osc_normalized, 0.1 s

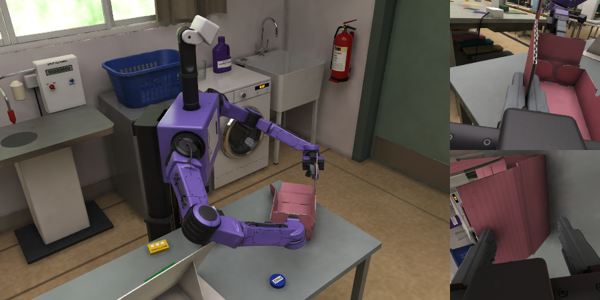R 450 -185 906, 2 82 -58, -1 -58 -82, 76. L 544 138 947, 5 -100 -3, -100 -5 -4, 6. Base. Camera 400 -1347 1889, -15 86 -49, 99 15 -3

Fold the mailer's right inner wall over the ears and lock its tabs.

[0.002, 0.084, -0.011, -0.022, 0.001, -0.002, -0.62, -0.012, 0.001, -0.002, 0.005, -0.018, -0.009, 0.91, 0.000, 0.000, 0.000]
